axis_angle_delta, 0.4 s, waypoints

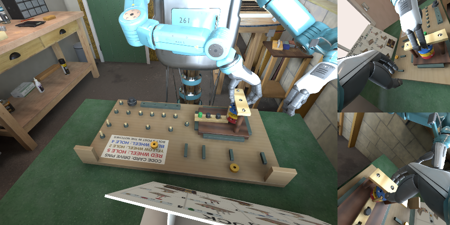R 427 179 940, 2 2 -100, -1 100 2, 35, tips 15 21 124, 24 71 125, 6 71 125. L 492 312 971, 0 0 -100, -64 77 0, 28, tips 15 -25 125, 24 -68 126, 6 -68 125. Base. Camera 925 5 1306, -74 -12 -66, -14 99 -3

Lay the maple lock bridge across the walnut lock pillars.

right position: 0.0 0.0 -1.1; rotation: -0.98 0.19 -0.05 0.1; gripper: 2.0; thumb: 0.2 1.9 -0.4; index: -0.1 -0.8 -0.2; middle: 0.0 -1.0 -0.3
left position: 0.0 0.0 0.0; gripper: 2.7; thumb: 0.0 0.0 0.0; index: 0.0 0.0 0.0; middle: 0.0 0.0 0.0
base: 0.0 0.0 0.0
